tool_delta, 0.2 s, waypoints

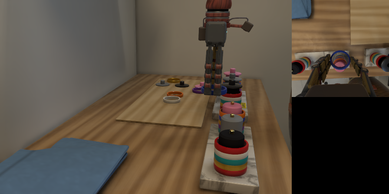R 192 206 842, 0 100 1, 28 -1 96, 71. Base. Camera 372, 0 27 96, 100 1 0

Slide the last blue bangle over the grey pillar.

R473443500501499500490 B500500500
